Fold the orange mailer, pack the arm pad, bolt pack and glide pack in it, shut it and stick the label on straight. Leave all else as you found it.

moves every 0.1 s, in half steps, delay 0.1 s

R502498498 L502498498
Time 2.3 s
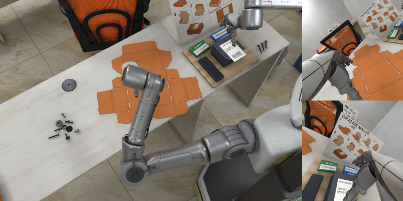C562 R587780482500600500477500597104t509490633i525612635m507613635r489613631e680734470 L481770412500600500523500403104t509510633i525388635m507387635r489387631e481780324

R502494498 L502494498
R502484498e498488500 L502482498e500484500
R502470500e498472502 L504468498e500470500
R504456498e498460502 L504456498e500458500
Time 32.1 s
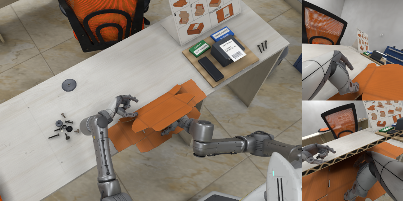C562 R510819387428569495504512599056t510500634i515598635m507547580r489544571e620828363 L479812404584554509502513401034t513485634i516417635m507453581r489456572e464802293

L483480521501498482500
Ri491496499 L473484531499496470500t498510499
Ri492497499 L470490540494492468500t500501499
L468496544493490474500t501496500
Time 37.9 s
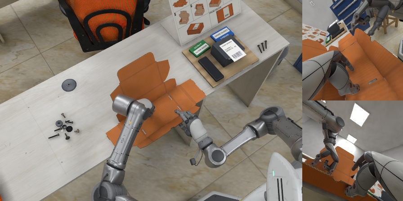C562 R526805389447549569480413546037t512512634i516583636m507547580r489544572e633811386 L489819393490599493423488437030t513482634i517420635m507453581r489456572e459788301

R479482529t502514499e489482515 Li499486501
R479488529t502515499e489484513 Li499485501
R477494531e489486513
R478500533t502512499e490488510 Li500484501
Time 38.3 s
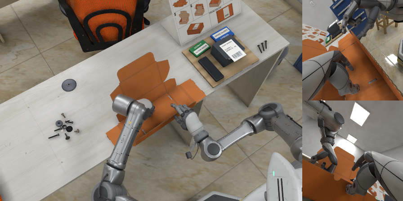C562 R521803395447549569480413546029t513519634i516583636m507547580r489544572e630808389 L489819393490599493423488437030t513482634i516420635m507453581r489456572e459788301

R480506533e492490506
R481514531t501507499e492494504 Li500483501
R485518523t501504499e494498502
R491520514t501503499e496502498 Li499482500
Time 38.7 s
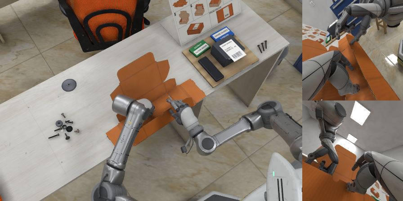C562 R517805401447549569480413546025t514524634i516583636m507547580r489544572e629806390 L489819393490599494423488437030t513482634i517419636m507453581r489456572e458788300

R494522510t500501499e500504496
R496524506t500499500e500506496 Li499481500
R496524506t499497501e500504496
R496522506t499493501
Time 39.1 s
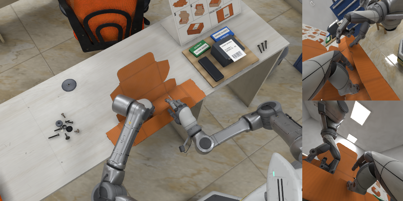C562 R517808402447549569480413546020t515529632i516583636m507547580r489544572e629807390 L489819393490599493423488437030t513482634i516419635m507453581r489456572e458788300

R496518506t498490502 Li499480500
R496516506t498486502
R496508504t497483503 Li500480500
R498498502t496480503 Li500479500
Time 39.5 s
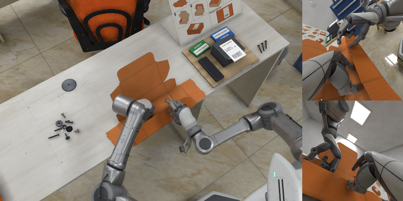C562 R517809402447549569480413546019t515530632i516583636m507547580r489544572e629807389 L489819393490599493423488437030t513482634i516419635m507453581r489456572e459788301

R502488496t496478503
R508478490t496478502 L502522498
R517476481t497482500e502498504 Li499478499
R523482473e506502500
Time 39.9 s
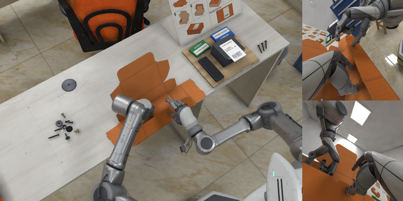C562 R518804400447549569480413546039t512509635i516583636m507547580r489544572e629807390 L489819393490599493423488437031t513482634i517418635m507453581r489456572e458788301

R526492465t499496499e508510492 Li499478499
R528502463t500501500e509514488 Li499478499
R524508467t501505500e509514488
R519508475t501509500e508512490 Li498477500
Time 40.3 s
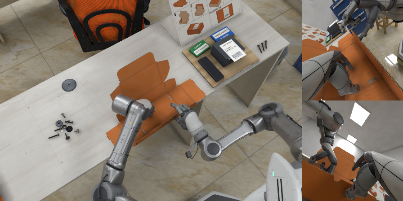C562 R524803392447549569480413546041t512508634i516583636m507547580r489544572e631809388 L489820393490599493423488437031t513482634i517417634m507453581r489456572e458788300

R513506485t502510500e506508492
Re502502496
R502502498
hold
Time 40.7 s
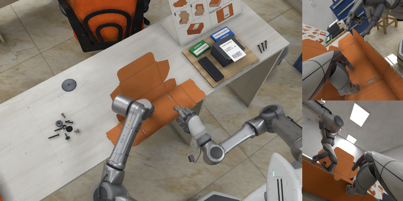C562 R525804390447549569480413546031t513517634i516583636m507547580r489544572e632810387 L489819393490599493423488437031t513482634i516418635m507453581r489456572e458788300

Rt500501500
hold
hold
R500502504
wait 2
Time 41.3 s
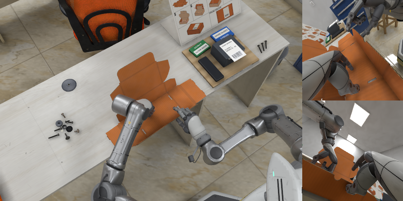C562 R525804390447549569480413546031t513518634i516583636m507547580r489544572e632810387 L489819393490599493423488437031t513482634i516418635m507453581r489456572e458788300

Li498476499
hold
R504500502i500497500 L504518498
R518500505t500499500i500494500 L504490498
R539500510i500494500 L506464500
R567498517500502500500i500494500e565484511 L520464501500500500500i501502500
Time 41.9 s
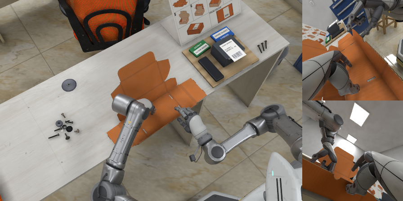C562 R529805392447549569480414546029t513517634i516578636m507547580r489544572e637810387 L489817393490599492423487437042t513482634i514395635m507453581r489456572e458786302

R591494524500506498500i500494500e585476512 L538482498504502496500i502518501
R602494533498512496500i500494500e590474506 L550500500504504494500i501519501
R602494541496518492500i500493500e586472502 L556504503506506492500i501513500
R594492547496524490500i500493500e568474501 L558504503506504492500
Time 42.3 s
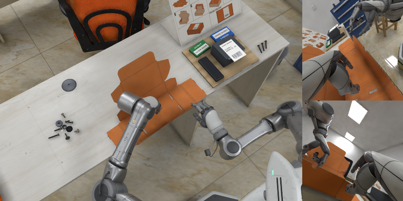C562 R550804399454552572481415549026t513517634i517571636m507547580r489544572e656804389 L499815394494600495421492439033t513482634i516414636m507453581r489456572e460789303

R579490554493528488500i500493500e544480500 L558504501506504492500
R547492566491536482500i501493500e498490508 L554504497506504492500
R514490573487540479500i501493500e452514504 L552506491506504494500
R482490579481540477500i501493500e420542492 L539506480
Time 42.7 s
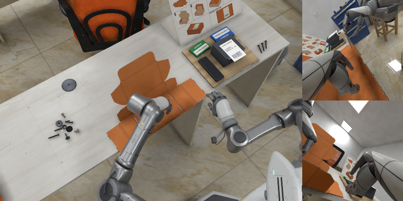C562 R562802413479562576484421559021t513517634i517562636m507547580r489544572e658802390 L512816394499600500419499441032t513482634i516416635m507453581r489456572e464793304

R468494578477534479500i501493499e403554479 L529504471502502498500
R465500566471518487500t501509499i501493497r500500499e427540480 L519504473
R471506553466498498500t502521497i503484493m500500497r500500497e466512494 L513502479
R474510543460482508500t501504500i500500501m500501500r500499500e504494504 L513498477498504500500
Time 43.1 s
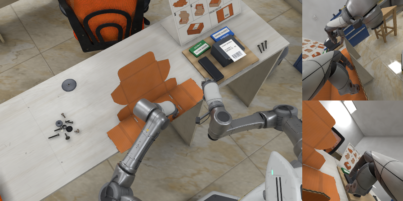C562 R556803428495578562485438577006t515526633i519551633m507547579r489544570e644809387 L517817389500600501419500442032t513482634i516416635m507453581r489456572e464796301

R478514535457472516500t500500501m500500501r500500501e526488507 L515498475
R477514531455468520500t500499502 L513500477500504500500
R478516533453468520500t501505500 L509500484
R476516533455468520500t501508500 L500498498500500498500
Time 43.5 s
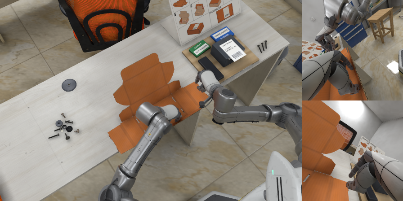C562 R550808434475592529472465589005t515529634i519554635m507547580r489544571e650806389 L519817385499600500417500444031t513482634i516416635m507453581r489456572e463797299

R474518533455468520500t501508500 L490496510498494498500
R468522536453470520500 L485496515496480498500
R460524538451472518500t501505500 L479498513496462496500
R450528538451476516500t501505500 L476498507496450494500
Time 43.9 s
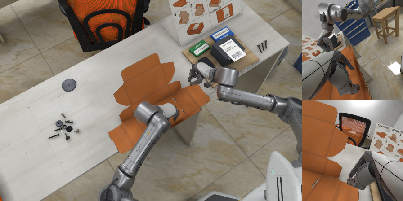C562 R542813441461591488455492589000t516537634i519554635m507547580r489544571e651801393 L516817387502600498427500432031t513482634i516416635m507453581r489456572e463798298

R446528537453482514500t501505500 L476500501494442494500
R457522526464488510500t501505500 L478500499494440494500
R471512517476492507500t501506500 L478500499494440494500
R484504507488496505500t501505499i500498499 L478500499494440494500
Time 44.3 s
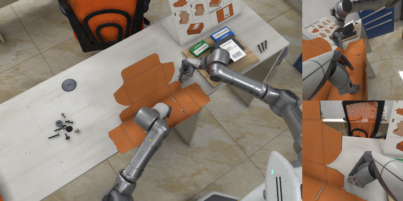C562 R533818446458581459445513583000t517541635i518555635m507547580r489544571e641796398 L511817388509599495463498407031t513482634i516416635m507453581r489456572e465803294

Ri500496498m500500497r500500498 L480500499494438494500
R500498498t500502499i500499500r500500497 L480500499492438494500
Rt501504499m500500499r500500499 L480500499492442494500e528524507
L482500501494452496500
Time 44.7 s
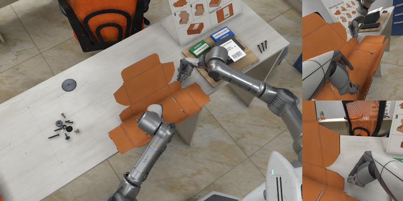C562 R532818446457580458445514582000t517541635i518554635m507547578r489544569e640795398 L506817388517598495508493401031t513482634i516416635m507453581r489456572e470808294

Rt501506498i500498499 L488500501496466498500
Rt501506498i501496499m500500499r500500499 L494500498498482500500
Rt500504499i500498500m500500498r500500498
Rt501503499i501500500m500500499r500500499
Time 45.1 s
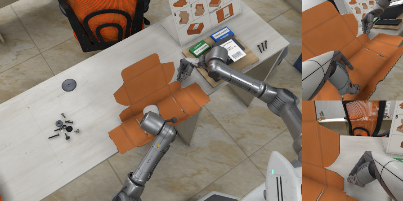C562 R532818446457580458445514582000t517542635i518554635m507547578r489544569e640795398 L505817388519598496524491403031t513482634i516416635m507453581r489456572e472810295

Rt501505499i500497499m500500499r500500499
Rt501505498m500500498r500500499
Rr500501498
Rm500500498 L500498496
R500496496r500500498
Rm500500499r500500499
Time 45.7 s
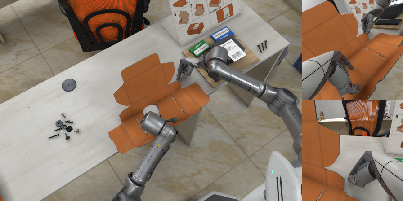C562 R532818446457580458445514582000t517543634i518555636m507547575r489545566e640795398 L505817388519598496524491403031t513482634i516416635m507453581r489456572e472810294

L500498498
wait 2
R492504492 L500504500
R483510487500502500500t501504499i501496499 L500510502500502500500
R479512479500504500500 L500516506
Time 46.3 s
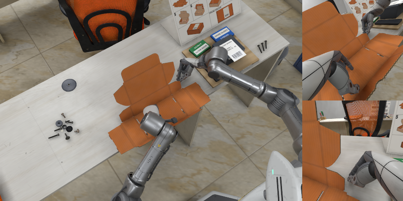C562 R531819445457580458445514582000t517543634i518555636m507547574r489545566e639796397 L505818388519598496524491403031t513482634i516416635m507453581r489456572e472810294

R483508473 L500520508500502500500
R500496468502502500500 L500518506500502500500
R516486463504500500500 L502518502500502500500
R520482459506500502500 L502518500i500496501
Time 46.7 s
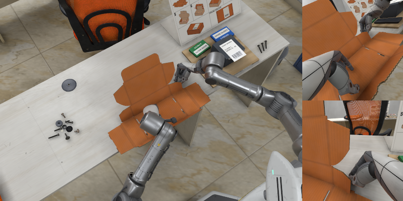C562 R529820439457581460447513584000t517542634i518555636m507547574r489545566e641799395 L504820390518598496522492403030t513482634i516420635m507453581r489456572e473810294

R514482457508500502500i501497499 Li500495501
R508484454508500500500t501504499 Li500493501
R500484450506498500500e514508493
R492486450506498502500t501502499i500500499e506508494 Li500491502
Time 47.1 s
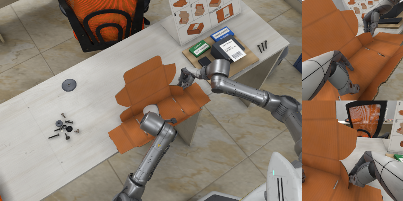C562 R532816430456583465447508584000t517542634i519554635m507547574r489545566e646802393 L504820391518598498522494403029t513482634i516421634m507453581r489456572e473811294

R486490453506498502500m500500501r500500501 Li500490502
R476494457506500502500m500500502r500499502 Li500489502
R468500461506500504500
R462504468506500504500t502509497i501495498r500500501 Li500488501
